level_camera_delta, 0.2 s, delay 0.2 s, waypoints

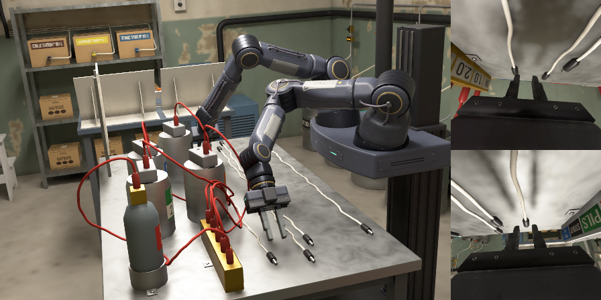R -133 604 1949, -15 71 69, -98 1 -22, 25. L 89 599 1124, 17 71 -68, 97 0 24, 25. Base. Camera 1447, -2 31 95, 100 7 0

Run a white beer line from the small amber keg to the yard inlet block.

R494518521499499501500 L477516476500502500500 B500500500
